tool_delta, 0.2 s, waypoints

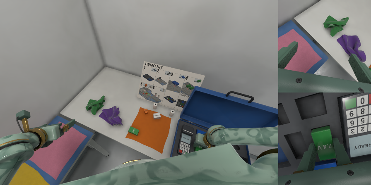R 351 696 148, 0 100 1, -92 0 39, 36. L -358 471 190, -13 74 65, 98 1 19, 110. Base. Head -12 52. Camera 749, 0 78 62, 100 0 0

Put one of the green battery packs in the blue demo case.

R500500504500500500496 L500500499501501500500 B500500499 E502500
